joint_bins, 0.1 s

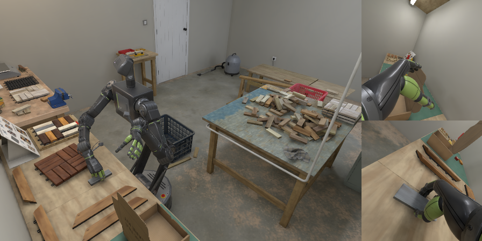R joints 56 0 -76 71 71 -57 -30, 421 170 19, 0 0 -100, -3 100 0, 41, tips 15 19 125, 24 75 125, 6 75 125, -10 40 61, -21 39 55. L joints 8 42 33 144 0 -91 89, 391 502 413, 92 20 -34, 8 -94 -34, 96, tips 15 12 123, 21 -106 124, 4 -106 125, -13 -107 122, -28 -104 102. Torso joints 462. Base. Camera 770 1291 1126, -58 -61 -54, -73 68 1

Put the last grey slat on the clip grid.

128 128 128 129 128 127 129 69 128 122 130 128 131 129 128 130 129 128 128 128 128 129 128 128 128 128 128 128 128 128 255 128 128 128 128 128 128 128 128 128 128 128 128 128 128 128 128 128 128 128
